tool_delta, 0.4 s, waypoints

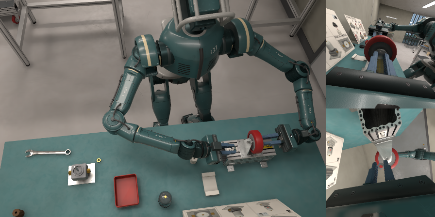R 303 1032 366, 94 33 14, -14 -1 99, 18. L 449 1038 407, -99 -3 -13, -14 2 99, 17. Base. Camera 1204, 2 88 47, 100 -2 0

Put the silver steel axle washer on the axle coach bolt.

R495514544501490505497 L500500500
